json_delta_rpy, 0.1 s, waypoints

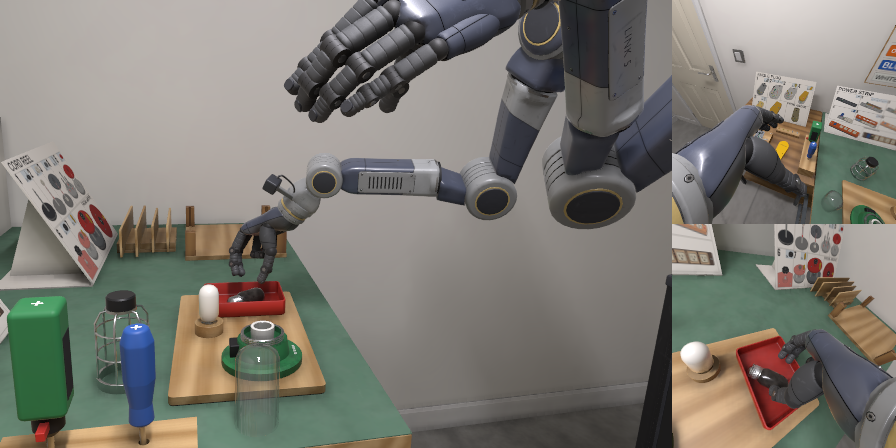R 530 -437 84, 21 18 -96, 64 -77 0, 45, tips 15 17 124, 24 77 125, 6 77 125, -10 40 66, -21 39 60. L 500 106 423, 42 -47 -78, -80 -59 -7, 96, tips 15 12 123, 21 -106 124, 4 -106 125, -13 -107 122, -28 -104 102. Base. Camera 623 548 423, -25 -94 -23, -97 24 5

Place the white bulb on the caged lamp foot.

{"right": {"position": {"x": 6.3, "y": 7.3, "z": 36.6}, "rotation": {"roll": -2.6, "pitch": 3.4, "yaw": 13.1}, "thumb": {"thumb_x": 0.1, "thumb_y": -0.2, "thumb_z": 0.0}, "index": {"index_x": 0.0, "index_y": 0.1, "index_z": 0.0}, "middle": {"middle_x": 0.0, "middle_y": 0.5, "middle_z": 0.5}, "little": {"little_x": -0.6, "little_y": -0.2, "little_z": -0.8}}, "left": {"position": {"x": -0.2, "y": -0.3, "z": 0.0}, "rotation": {"roll": 0.0, "pitch": -0.1, "yaw": 0.0}}, "base": {"forward": -0.1, "left": -0.1, "turn_left": 0.0}}
